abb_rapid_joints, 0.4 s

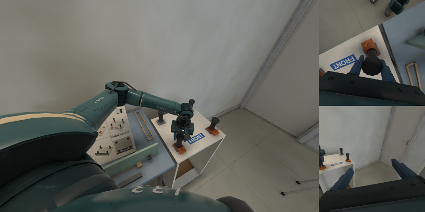R joints -32 8 81 138 110 -73 114, 245 -426 1066, 96 24 -12, 26 -89 38, 110. L joints 76 34 -100 93 -102 74 -96, 462 141 805, 0 0 -100, -38 93 0, 46. Torso joints 393. Base. Head 33 39. Camera 101 46 1332, 65 42 -63, 54 -84 0
T_ROB_R: MoveAbsJ [-31.9,7.9,81.2,137.7,110.0,-72.8,113.5], vmax, fine, tool0;
T_ROB_R: g_MoveTo 110.0;
T_ROB_L: MoveAbsJ [76.4,33.9,-99.6,93.0,-102.5,73.6,-96.0], vmax, fine, tool0;
T_ROB_L: g_MoveTo 45.5;
Set_torso [393.2];
Set_base [0.0,0.0,0.0];
Set_head [33.0,39.1];

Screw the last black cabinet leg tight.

T_ROB_R: MoveAbsJ [-31.8,7.6,81.1,137.6,109.9,-72.8,113.2], vmax, fine, tool0;
T_ROB_L: MoveAbsJ [78.0,33.7,-102.2,93.0,-101.2,71.6,-135.1], vmax, fine, tool0;
T_ROB_L: g_MoveTo 36.7;
Set_torso [394.6];
